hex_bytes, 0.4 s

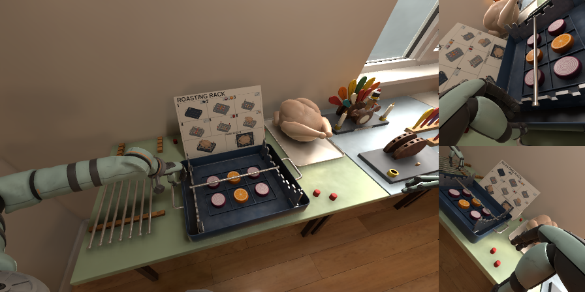R 459 376 189, -20 98 1, -41 -9 91, 80, tips 12 -7 104, 17 85 105, 3 85 106. L -164 521 374, 0 100 0, -61 0 -79, 18, tips 13 -23 105, 18 -55 105, 4 -54 105. Base. Head 16 37. Camera 629, -2 68 73, 100 3 0

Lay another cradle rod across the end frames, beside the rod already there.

80380380080080080002980080080080080080080080080056E96982B8027F6B8BC54800800800800800800800800800800800800800800
